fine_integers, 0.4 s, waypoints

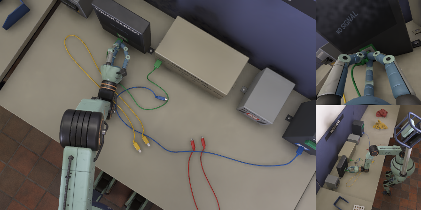R 617 298 51, 95 31 -3, 11 -40 -91, 4, tips 0 -12 146, 5 3 145, -7 8 147. Base. Camera 391 -10 1184, 10 6 -99, 54 -84 0
61697,29834,5083,-16073,7075,-12700,351,0,-1201,14641,528,294,14468,-748,836,14657,0,0,0

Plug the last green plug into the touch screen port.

62142,29943,5200,-16528,6513,-12695,2925,0,1499,12841,-2272,-1306,11868,2352,-1364,11757,31,-1,8
